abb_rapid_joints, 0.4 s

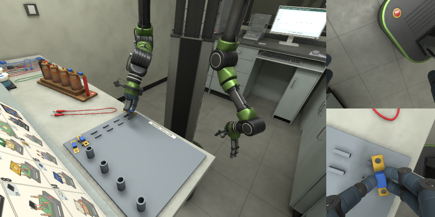R joints -24 -20 118 -19 -67 -164, 370 -152 897, -6 -18 -98, -99 -11 8, 9, tips 0 -13 145, 12 13 147, -12 14 146. L joints 46 -12 69 -1 -106 0, 166 316 674, -11 -10 -99, -69 -71 15, 126, tips 0 75 145, 12 -74 147, -12 -74 147. Torso joints 732. Base. Camera 915 192 1337, -79 -26 -56, -35 93 6
T_ROB_R: MoveAbsJ [-23.7,-19.7,118.2,-19.3,-66.8,-163.7], vmax, fine, tool0;
T_ROB_R: g_MoveTo 9.3;
T_ROB_R: Set_thumb [0.0,-12.9,145.1];
T_ROB_R: Set_index [11.5,12.6,146.8];
T_ROB_R: Set_middle [-11.5,14.3,146.3];
T_ROB_L: MoveAbsJ [46.2,-11.6,69.2,-1.0,-106.0,-0.4], vmax, fine, tool0;
T_ROB_L: g_MoveTo 126.1;
T_ROB_L: Set_thumb [0.0,75.2,145.4];
T_ROB_L: Set_index [11.5,-74.1,146.5];
T_ROB_L: Set_middle [-11.5,-74.1,146.5];
Set_torso [732.5];
Set_base [0.0,0.0,0.0];

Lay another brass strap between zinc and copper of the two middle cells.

T_ROB_R: MoveAbsJ [-20.3,-20.6,128.6,-33.2,-76.2,-143.9], vmax, fine, tool0;
T_ROB_R: g_MoveTo 0.0;
T_ROB_R: Set_thumb [0.0,-3.0,141.0];
T_ROB_R: Set_index [11.5,4.9,143.9];
T_ROB_R: Set_middle [-11.5,6.5,143.0];
Set_base [0.0,-0.1,0.0];
